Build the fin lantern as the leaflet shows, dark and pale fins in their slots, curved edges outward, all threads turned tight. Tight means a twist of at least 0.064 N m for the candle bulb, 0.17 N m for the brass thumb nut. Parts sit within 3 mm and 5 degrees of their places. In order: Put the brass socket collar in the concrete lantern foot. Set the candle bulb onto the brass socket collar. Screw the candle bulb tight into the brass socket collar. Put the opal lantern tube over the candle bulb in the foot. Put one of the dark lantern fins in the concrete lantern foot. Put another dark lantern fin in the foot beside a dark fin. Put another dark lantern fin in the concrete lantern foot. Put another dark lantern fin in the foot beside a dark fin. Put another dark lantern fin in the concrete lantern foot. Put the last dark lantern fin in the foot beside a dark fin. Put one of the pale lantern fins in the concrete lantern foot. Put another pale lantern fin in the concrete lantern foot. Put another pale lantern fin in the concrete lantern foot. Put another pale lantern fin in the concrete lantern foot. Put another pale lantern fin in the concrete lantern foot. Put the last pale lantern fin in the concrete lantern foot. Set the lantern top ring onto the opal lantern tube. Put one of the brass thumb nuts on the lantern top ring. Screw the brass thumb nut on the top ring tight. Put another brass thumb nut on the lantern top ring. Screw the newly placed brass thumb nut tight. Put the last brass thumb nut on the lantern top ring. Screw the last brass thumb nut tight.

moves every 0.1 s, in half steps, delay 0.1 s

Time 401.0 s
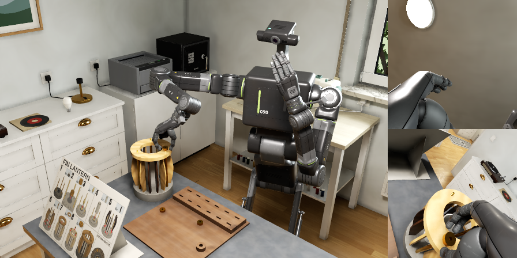C527 R465703616499600500401499511034t515521624i524570625m506570626r490541559l478541554e457650683 L578610608466448578521576561096t515512623i521394624m504394625r487393622l472396602e620727600

R506498500500468500500r500498503
R506498500500436500500r500498503l500500502
R507498502500406500500r500499503
R505498502500388500500r500500502
R503498503500386500500l501500501
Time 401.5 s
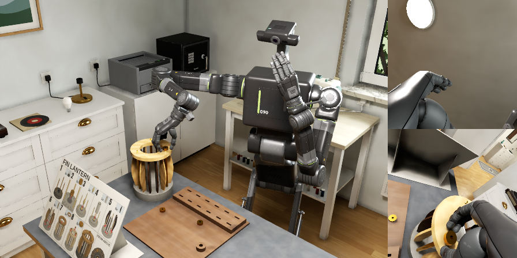C527 R466704615500600500407500463032t516523624i524570625m506571626r490539564l478540558e458653695 L578610608466448578521576561096t515512623i521394624m504394625r487393622l472396602e620727600

R503496501500390500500r500501502
R502496499498396501500
R501496497497402499500l500499501e524522551
R501498497497408499500
R501498497497408499500
